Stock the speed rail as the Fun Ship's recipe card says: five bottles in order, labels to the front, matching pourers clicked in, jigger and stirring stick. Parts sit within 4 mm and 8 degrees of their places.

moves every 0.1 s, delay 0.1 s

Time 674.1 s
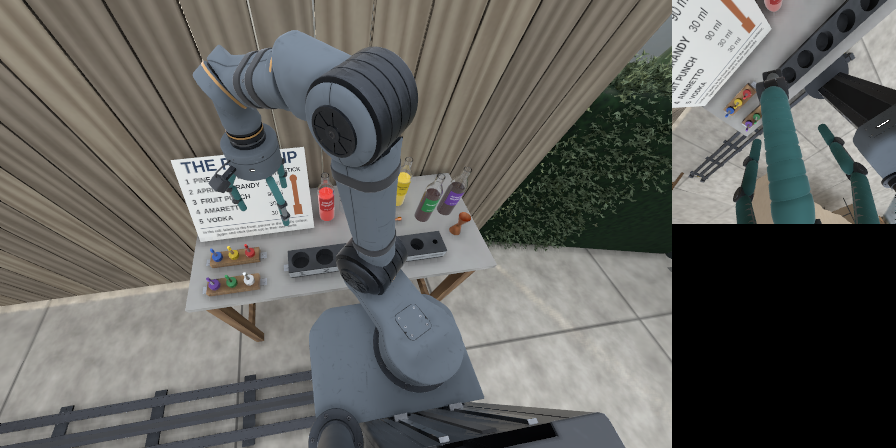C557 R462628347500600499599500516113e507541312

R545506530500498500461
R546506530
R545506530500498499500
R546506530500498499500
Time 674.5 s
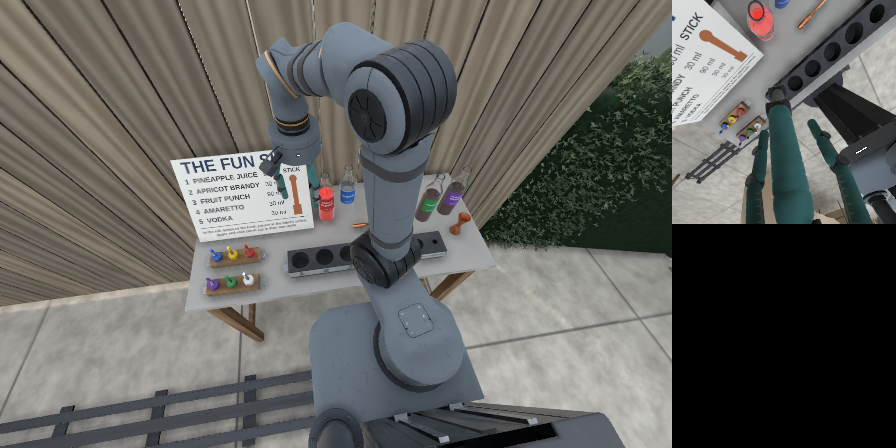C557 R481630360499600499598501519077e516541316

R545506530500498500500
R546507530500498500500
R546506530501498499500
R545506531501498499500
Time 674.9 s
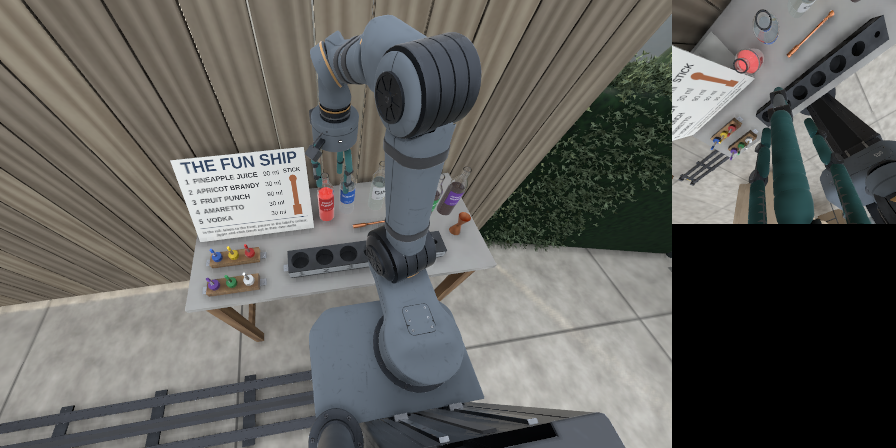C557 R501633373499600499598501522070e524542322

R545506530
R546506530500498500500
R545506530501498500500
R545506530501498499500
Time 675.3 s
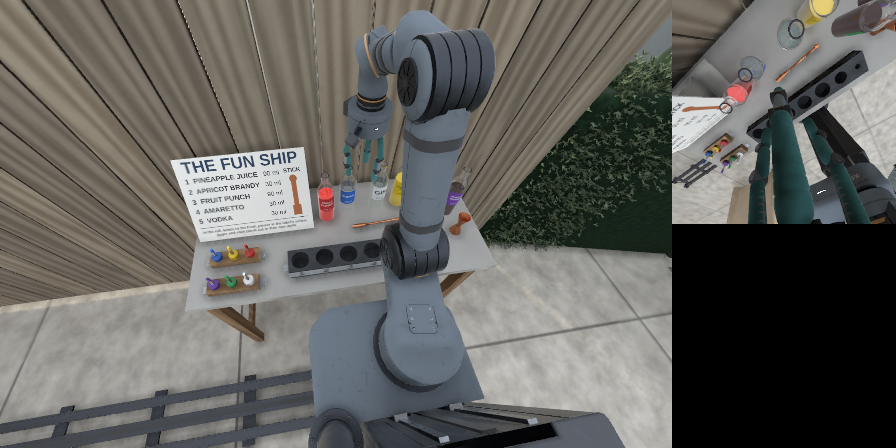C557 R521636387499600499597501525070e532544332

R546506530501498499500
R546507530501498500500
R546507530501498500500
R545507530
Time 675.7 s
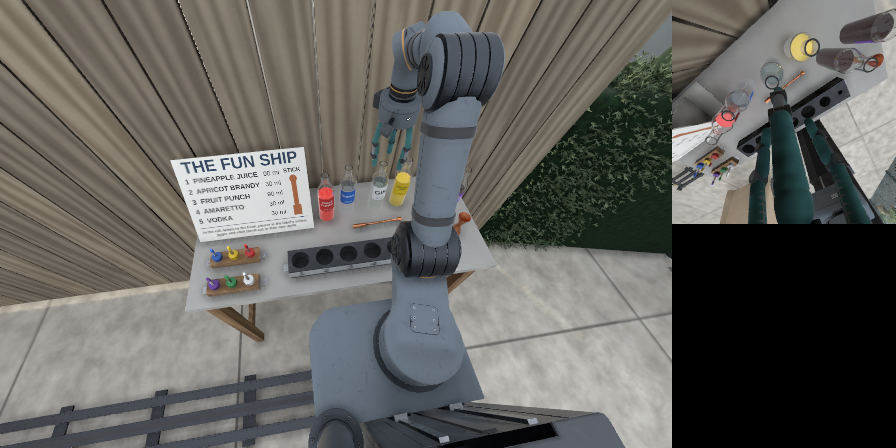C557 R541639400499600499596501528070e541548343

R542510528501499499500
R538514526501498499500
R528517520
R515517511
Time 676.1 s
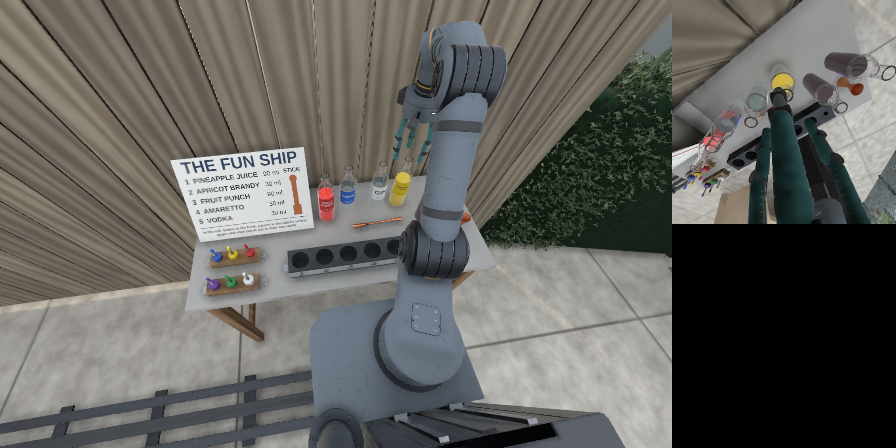C557 R558644412500600499595501531070e551556354

R505511504
R500504501
hold
hold
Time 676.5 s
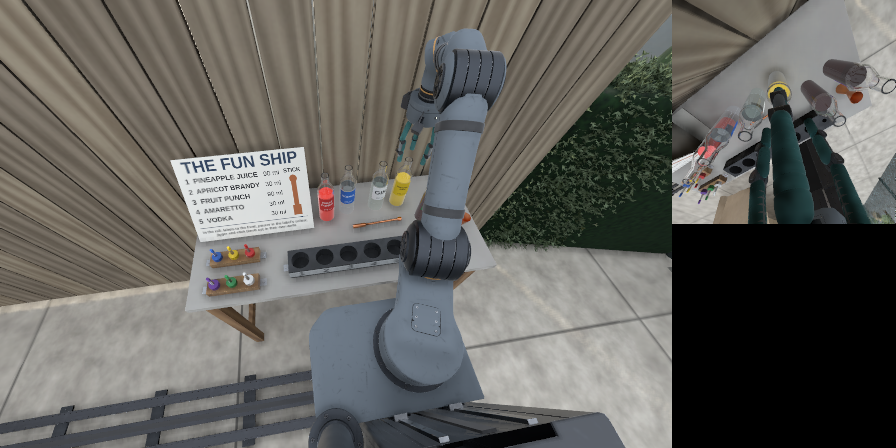C557 R561648414500600499595500531070e553559358

R499502500500500500460
R498511502500500500460
R498519504500500500460
R499521504501500501460
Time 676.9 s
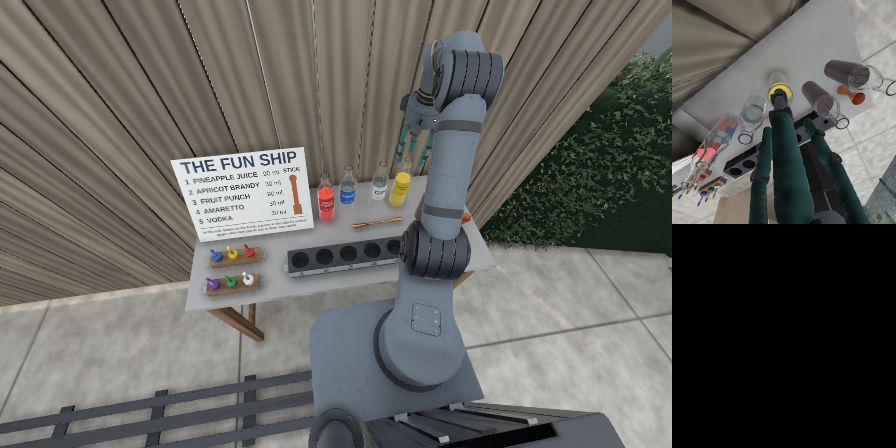C557 R560651414500600500595500531061e553560358

R500518502501500501460
R501510500500500500465
hold
hold
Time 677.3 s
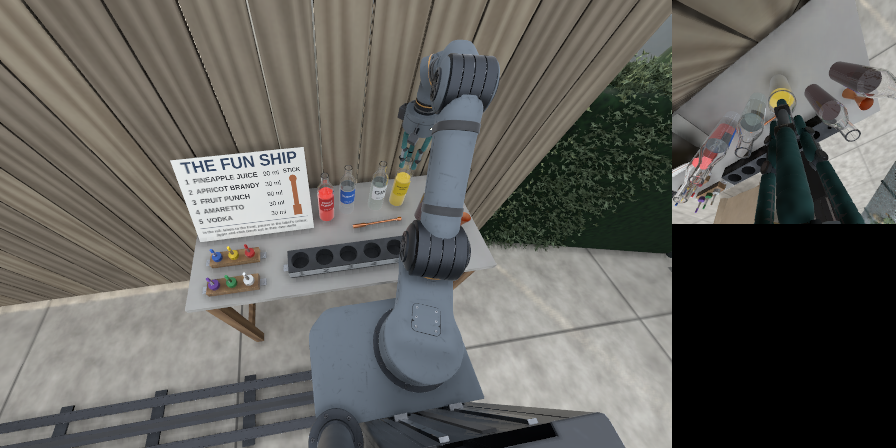C557 R560657415500600500595501531027e553562361

hold
hold
R498488495
R496477487
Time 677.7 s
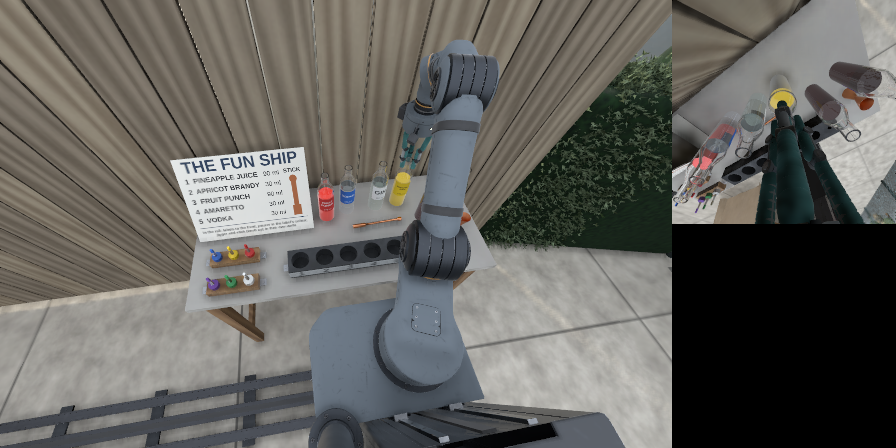C557 R560657415500600500595501531026e553562361

R491472472501499500500
R487472457500498500500
R483476450499497500500
R479481451
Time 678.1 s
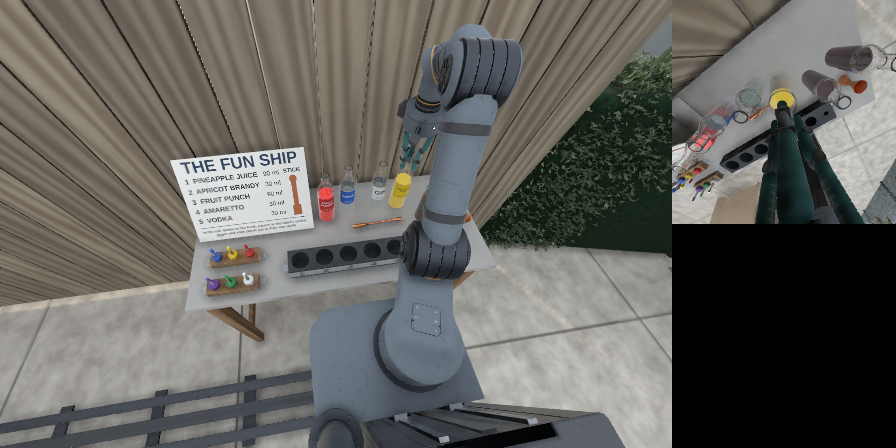C557 R556646401500600502595499532026e551552348

R472486454498498501500
R465487458498498501500
R458490463498498500500
R453492469499498500500
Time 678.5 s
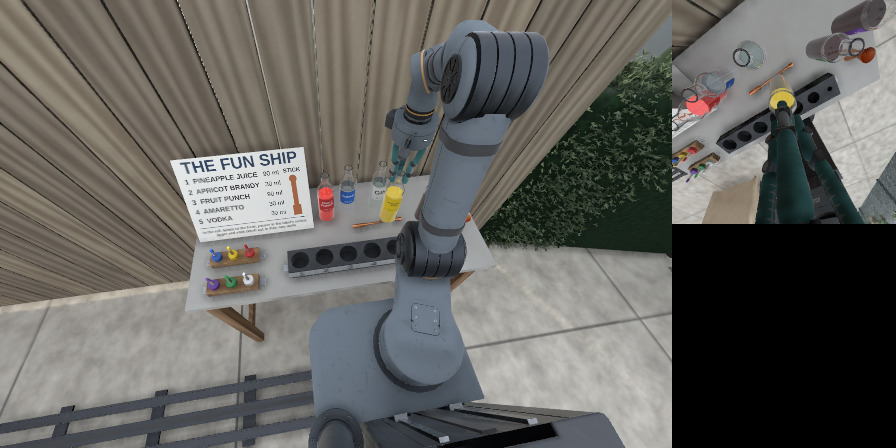C557 R543641382500600501594500535026e545543329

R449495474499498500500
R448496477499498501500
R448496479
R448497479499498501500
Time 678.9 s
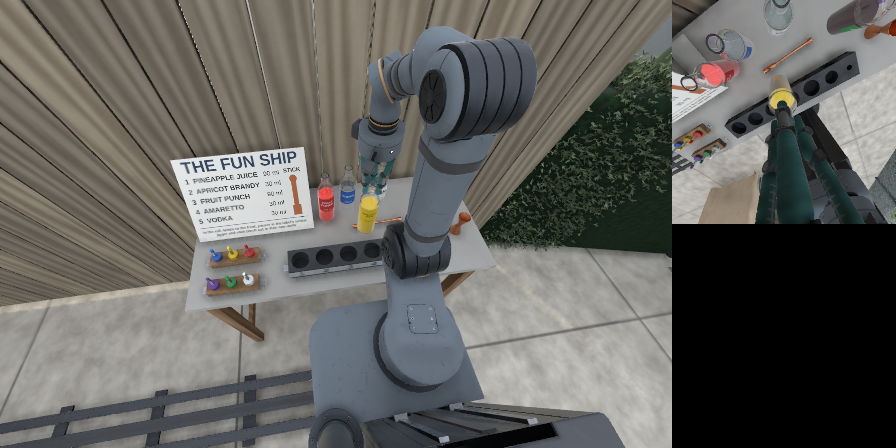C557 R522639370500600501593500538026e536541319

R448497479
R448497477500498500500
R449497475500498500500
R451497474500498501500
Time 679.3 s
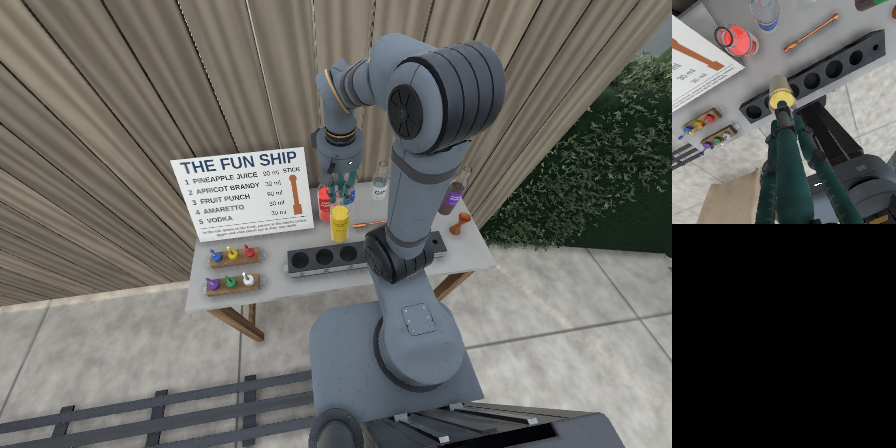C557 R500639361501600500592499540026e527540314

R451497472499498501500
R453498472500497501500
R457500473500497501500
R464503476500498501500
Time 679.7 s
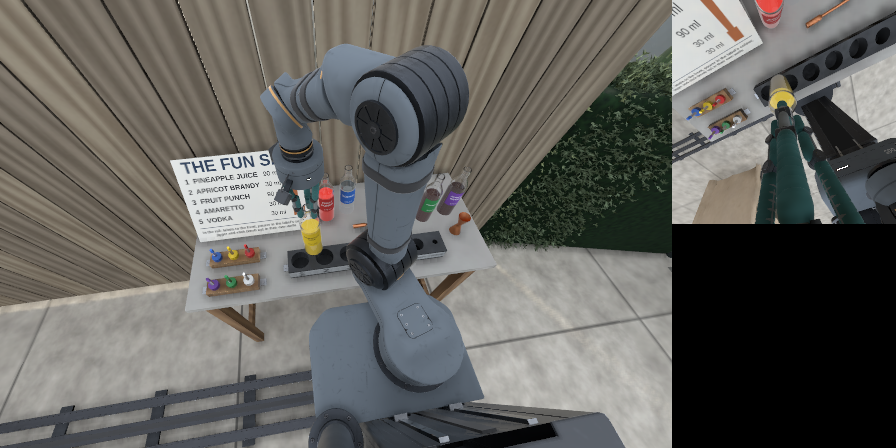C557 R479638349500600501590499544026e518540311

R477507484
R488509492
R496505497499499500500
hold
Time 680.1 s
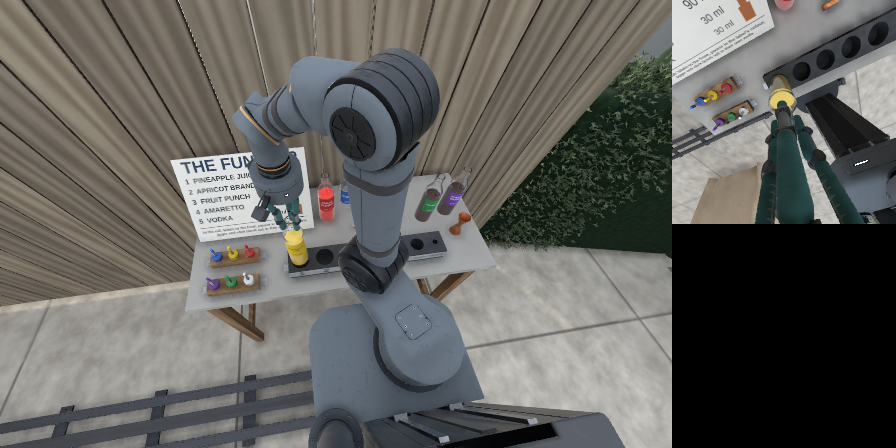C557 R470642343500600500590500545026e511541310

hold
hold
R501502500500501501500
R501506501500502501500
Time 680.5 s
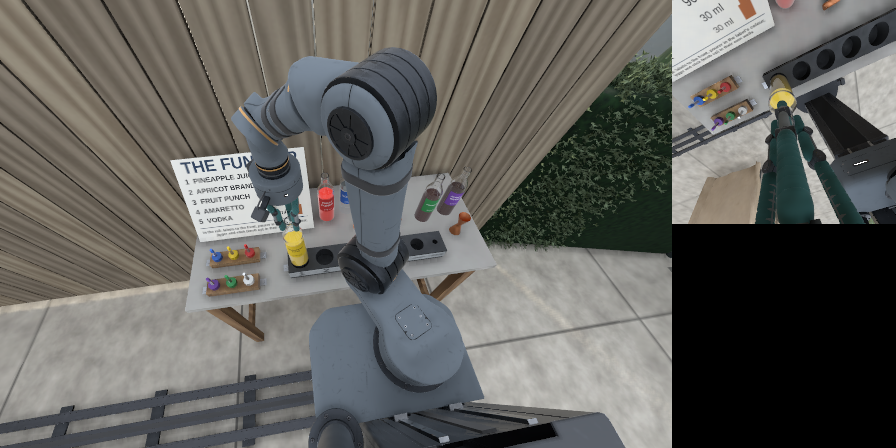C557 R470642343500600500589500545026e510541310

R501507501
R500507500
R500509499
R500511499
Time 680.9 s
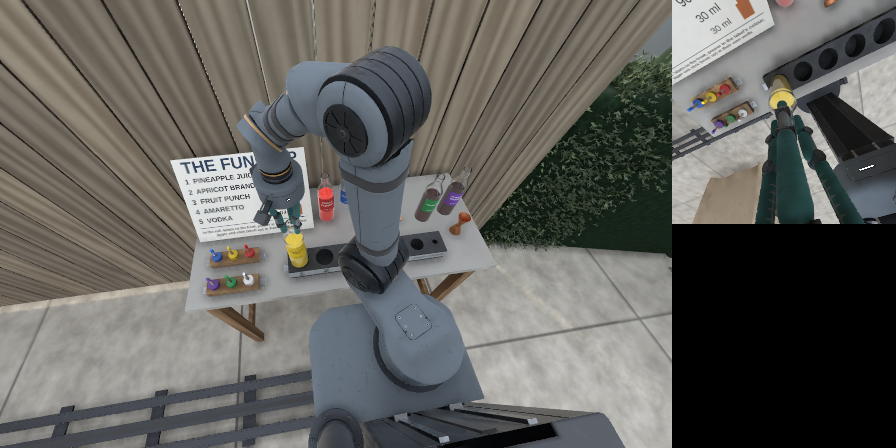C557 R470646343499600500590501544026e509541311

R500515500
R500518500
R501516500
R501512499
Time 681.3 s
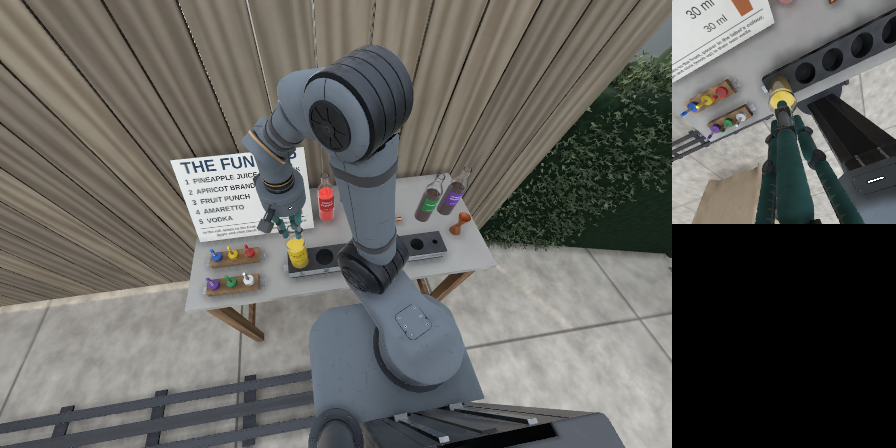C557 R470654343499600500590501544026e506542314

R501505499
R501501499
hold
hold
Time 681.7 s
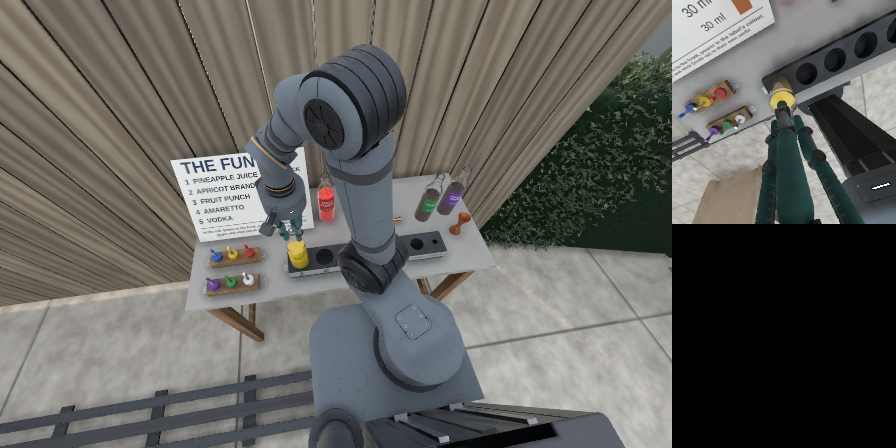C557 R470656343499600500590501544026e504542315

R501502500499500499540
R501502500500500499540
R501502500500500500540
R501502500500500500540
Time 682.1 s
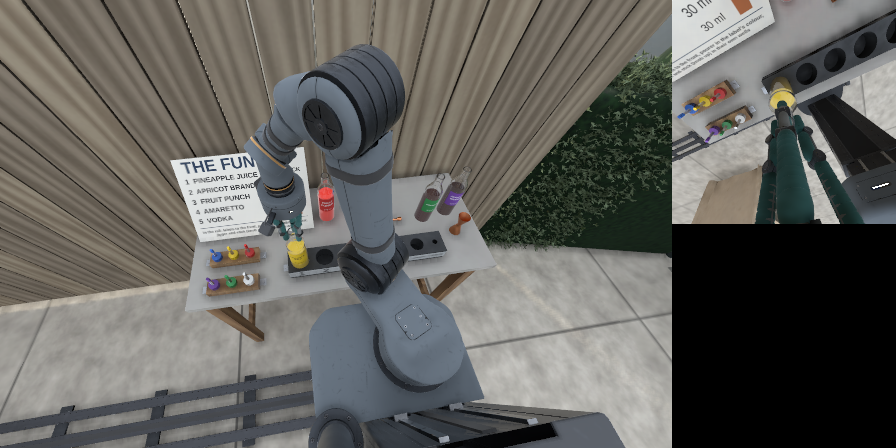C557 R470656343499600500590501544026e504542316

R500501500499500499540
R500499500500500499540
R501486500500500500540
R504474500
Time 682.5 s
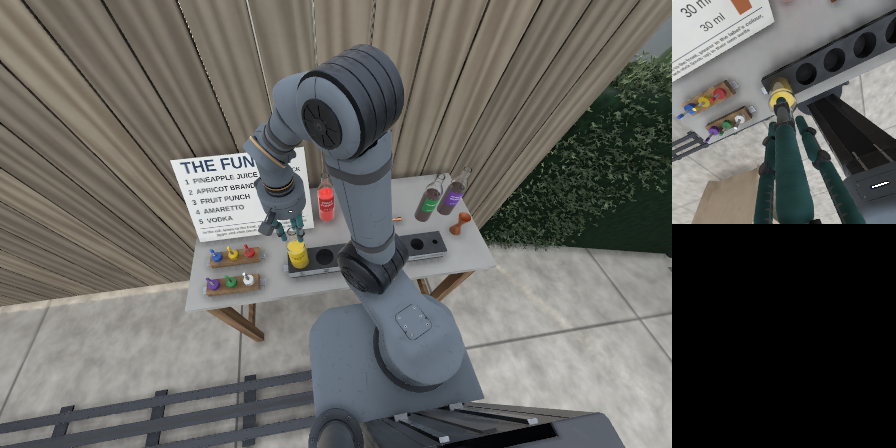C557 R470655343500600500590500544041e504542315

R514472505
R526477511
R538483516500499500500
R547489519
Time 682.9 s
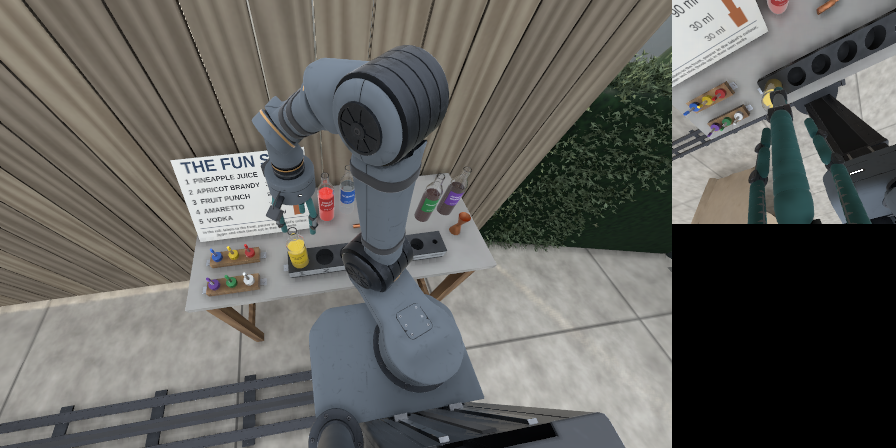C557 R478644346499600500590501544070e513541311

R551495520500499499500
R551498520500498499500
R550500520
R550500520500499499500
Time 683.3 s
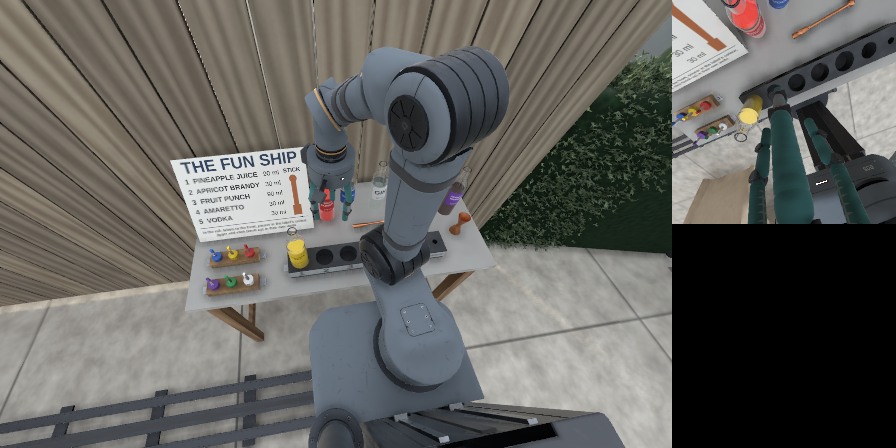C557 R499642355498600500589501546070e526540311

R550500520500499499500
R550500521500498499500
R550500521
R550500521500499499500
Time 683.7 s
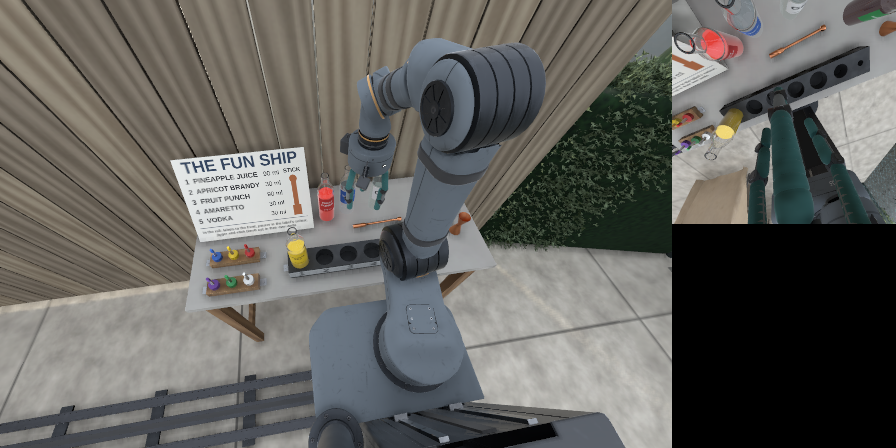C557 R521642364499600500587501548070e535540314

R551501521500499499500
R550501521501498499500
R550501522501498499500
R549501521
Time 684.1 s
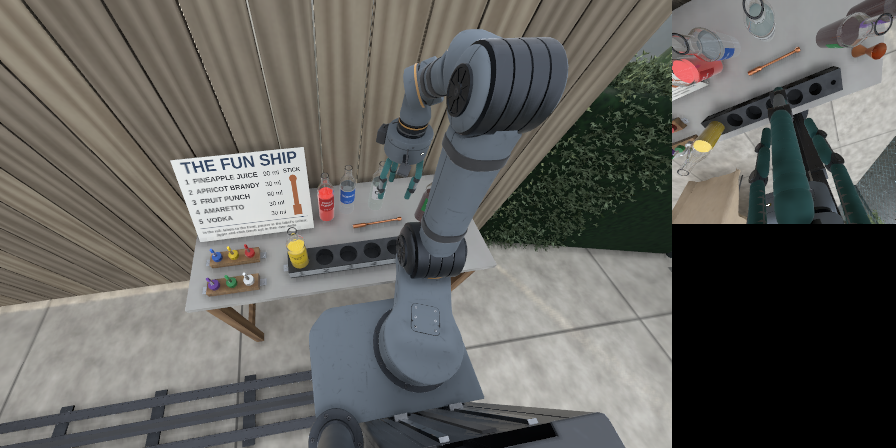C557 R543642373499600499586501551070e544541321

R549501522501499499500
R550501522501499499500
R550501522501498499500
R549501523
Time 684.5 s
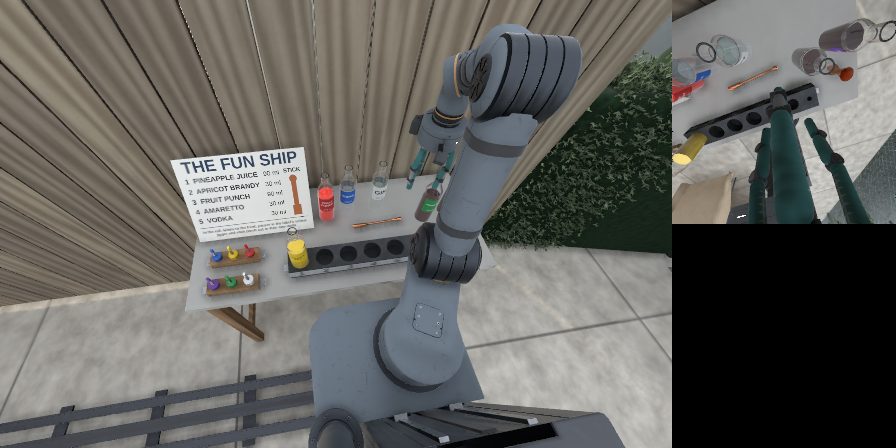C557 R564643383499600499585501552070e554544330

R549501523501499499500
R549501523
R549501524501499499500
R548502524
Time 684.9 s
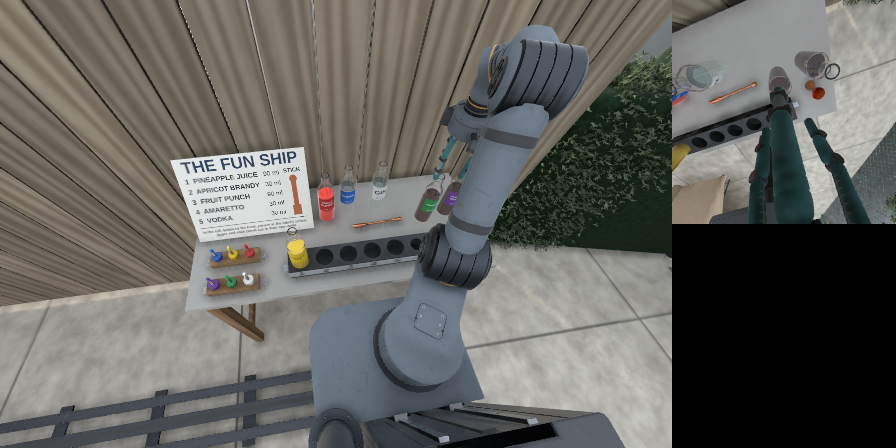C557 R585643393499600500584501554070e566550340

R544504521501499499500
R539506519
R527507513501499500500
R515508508
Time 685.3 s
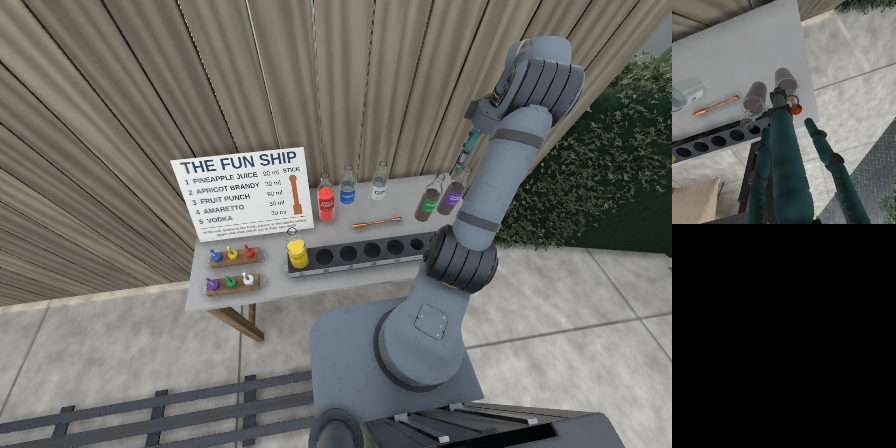C557 R603645402499600500583501555070e578559349

R505505504
hold
R500499500
hold
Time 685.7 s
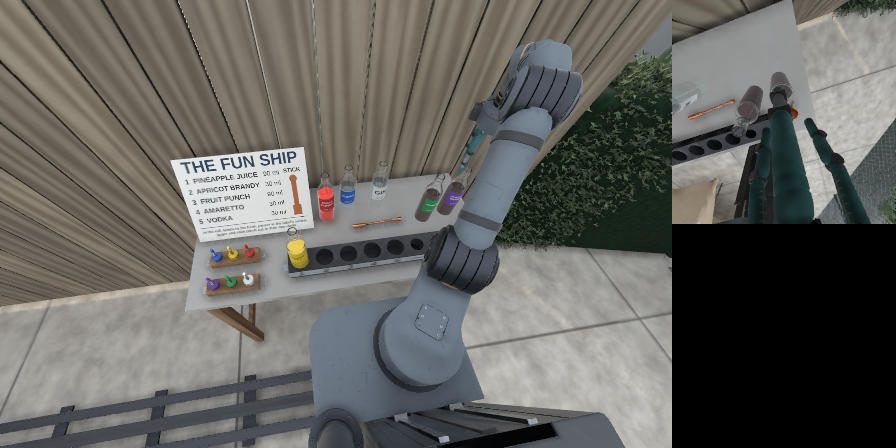C557 R606647403499600500583500556070e581563351

R500502500500500499460
R500511501500500500460
R500520502500500500460
R501523501500500500460
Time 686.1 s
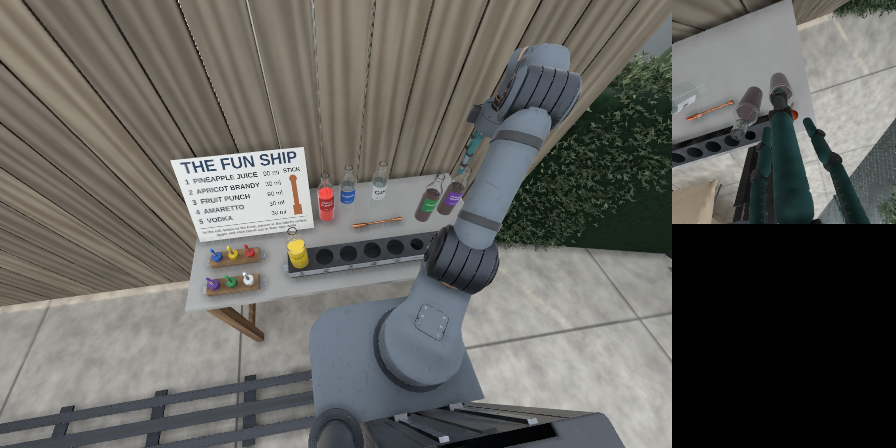C557 R606650404500600500583500556062e581563352

R500520501500500500460
R500511500500500500465
hold
hold
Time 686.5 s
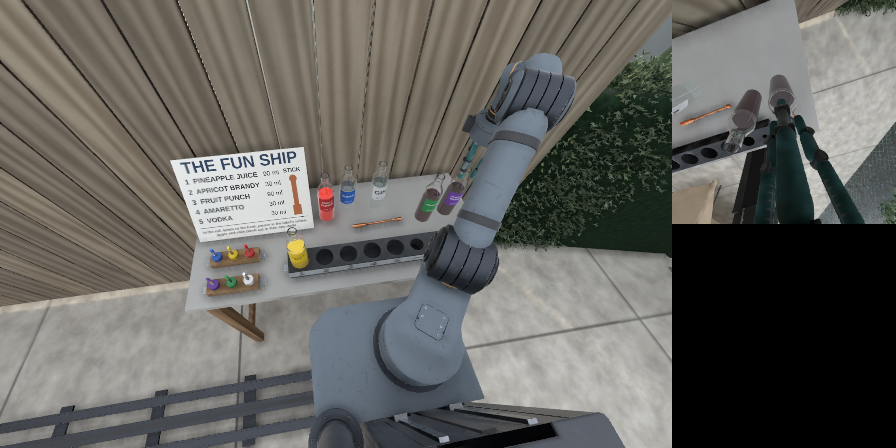C557 R606657404500600500583500556027e582565354

hold
R496492503
R490486507
R477484516
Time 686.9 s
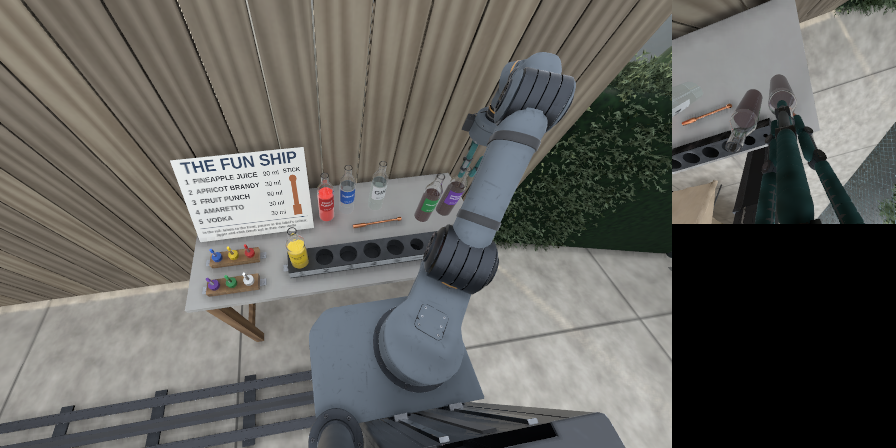C557 R605655405499600500583501556026e581565353

R464485523
R455487526501499499500
R451489521
R449490506501499500500
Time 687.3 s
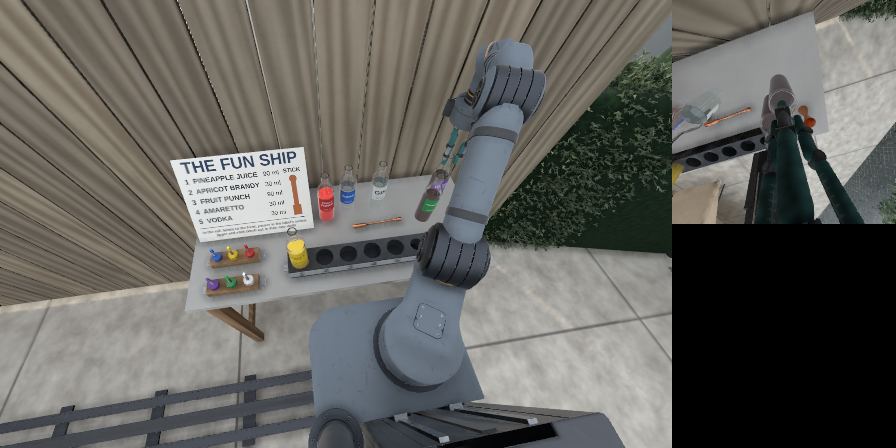C557 R589650414501600500583500556026e573566358

R449488491
R451487477500499501500
R455488469
R458489465
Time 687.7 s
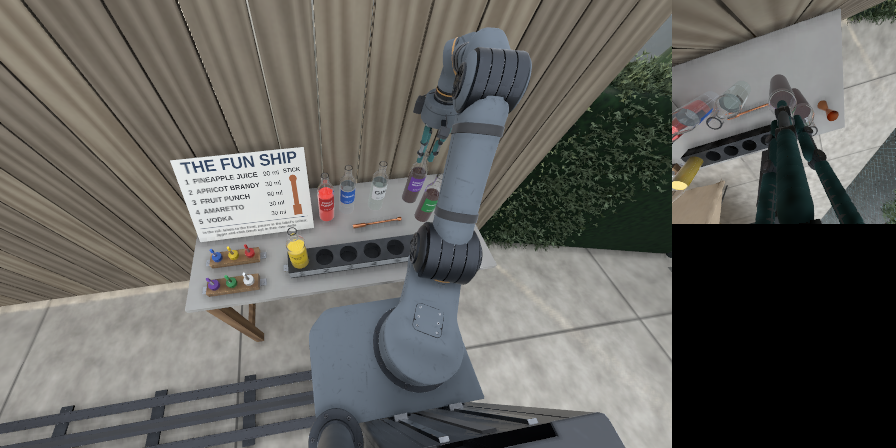C557 R568646409501600502582499557026e560557353

R459489463498499501500
R460489462
R460490462
R459491462
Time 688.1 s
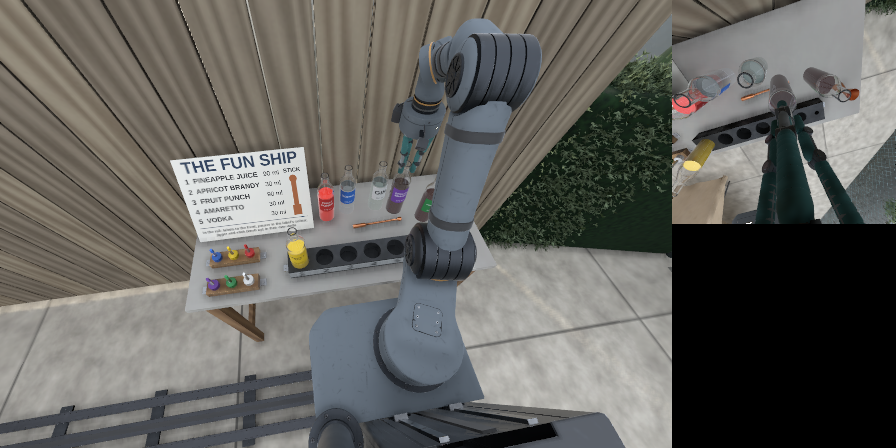C557 R550642393500600501582499558026e550547339

R458492463
R457493465
R457494466
R456494466499499500500e489496477
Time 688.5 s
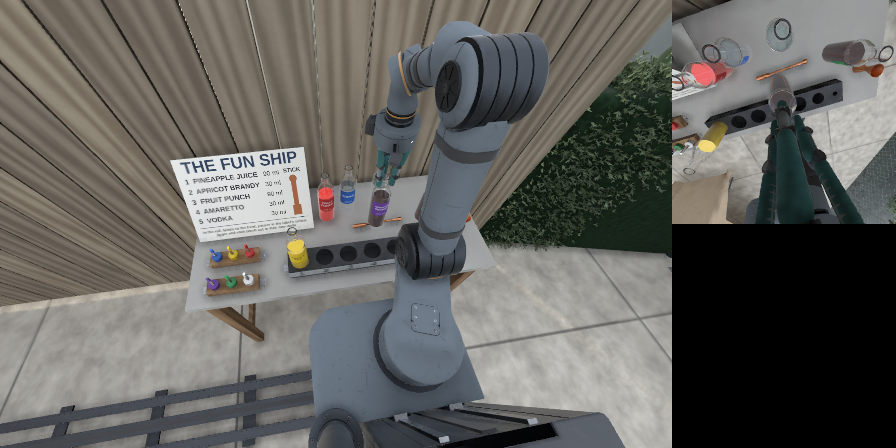C557 R532640377500600501582499558026e542542325

R455495466e489497479
R455496467
R454497468
R454498468499500501500
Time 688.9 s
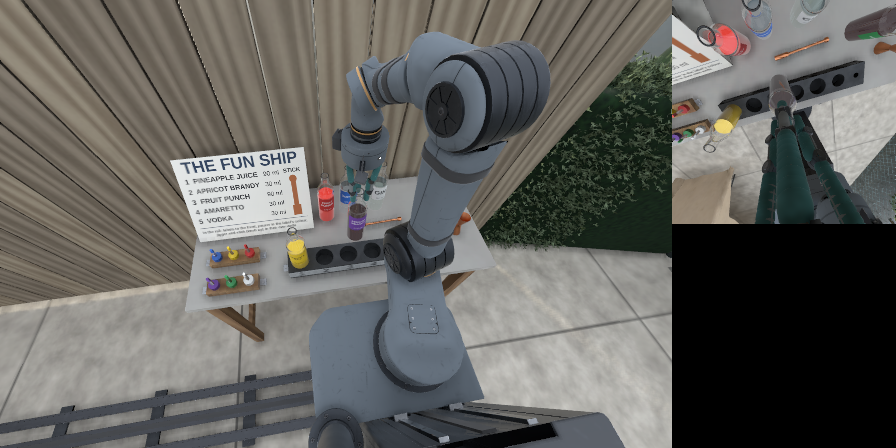C557 R513638362501600501581499558026e537540315

R456499469
R460501471
R465504476499499501500
R477507484
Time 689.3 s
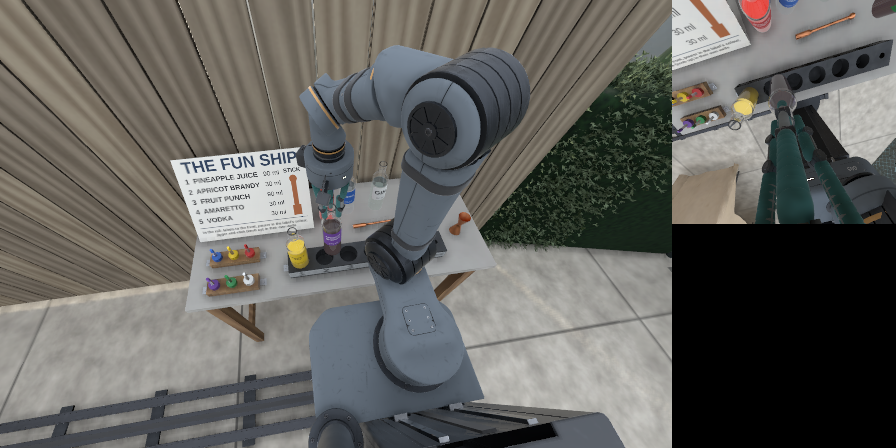C557 R495639349500600501581499559026e530540309

R489508492
R497505497
hold
hold
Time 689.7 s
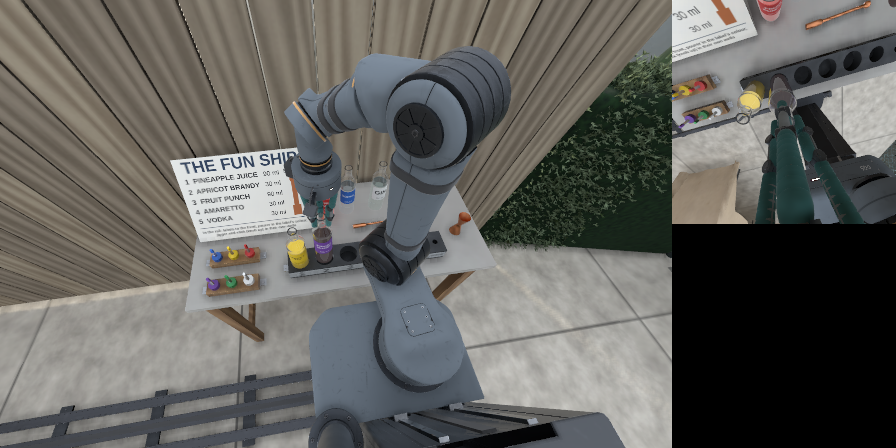C557 R490642346500600500581500559026e526540310

R501503501500501500500
R501507501
R501509500
R500510499
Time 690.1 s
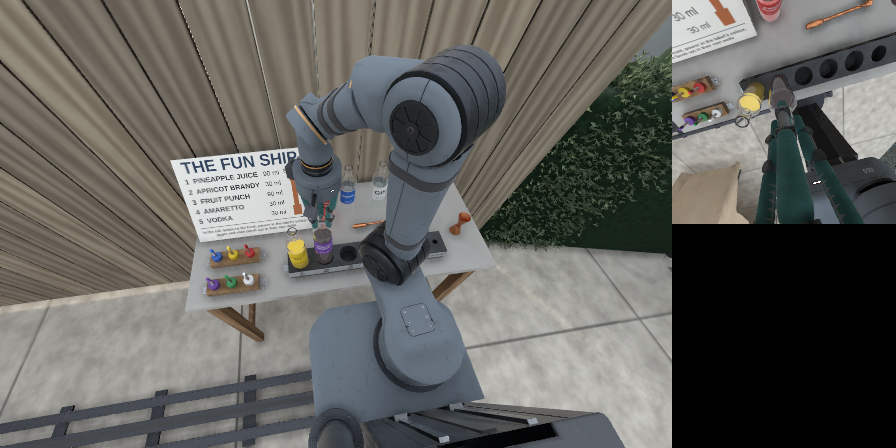C557 R490645346500600500581500558026e526540310

R500515499
R500520500
R500520500
R500515500
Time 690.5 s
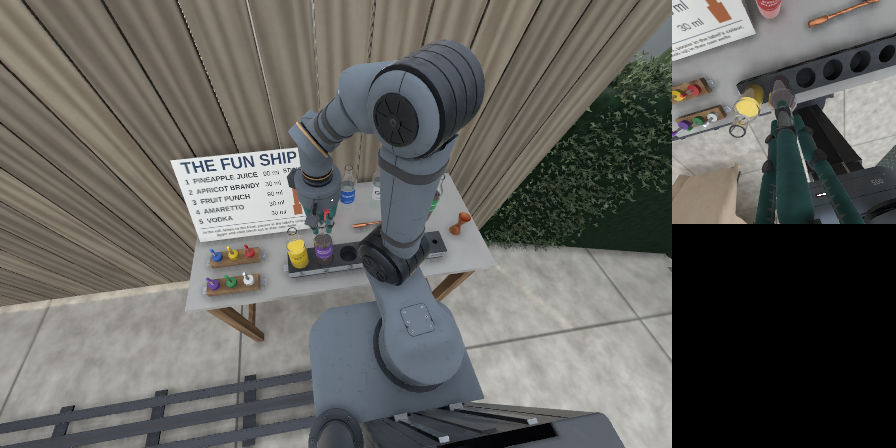C557 R490653346500600500581500558026e522540314

R500507500
hold
R501502500
hold
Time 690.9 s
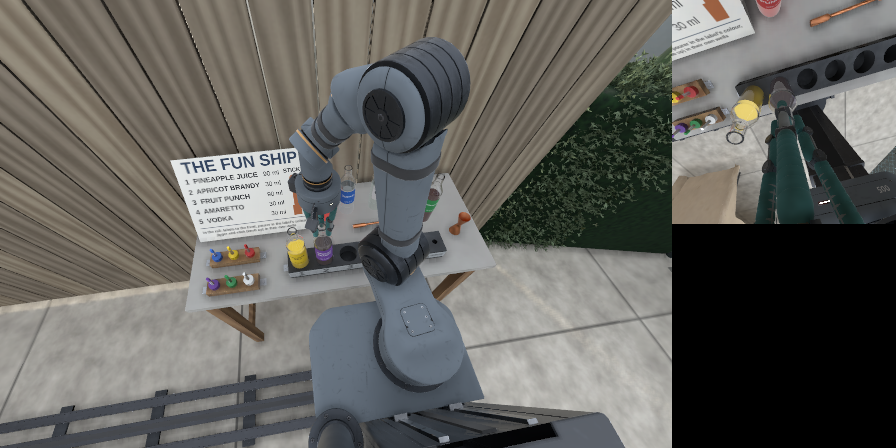C557 R490656347500600500581500558026e519541317

hold
R500503500500500500540
R500502500499500500540
R501502500499500500540
